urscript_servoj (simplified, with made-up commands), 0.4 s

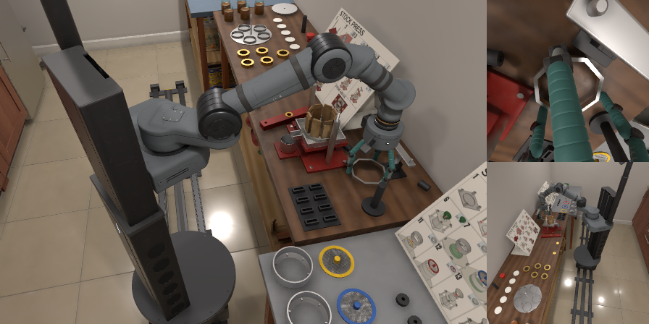R joints 53 -23 56 74 -16 59 -95, 554 -356 817, 0 0 -100, 76 -65 0, 109. Torso joints 722. Base. Camera -219 -708 1648, 42 55 -72, 79 -62 -1
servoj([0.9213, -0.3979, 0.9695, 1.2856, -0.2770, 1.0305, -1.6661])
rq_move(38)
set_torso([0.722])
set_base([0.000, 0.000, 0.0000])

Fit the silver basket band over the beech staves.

servoj([0.8813, -0.3619, 0.8147, 1.2361, -0.3628, 1.2844, -1.7501])
rq_move(54)
set_base([0.000, 0.000, -0.0002])
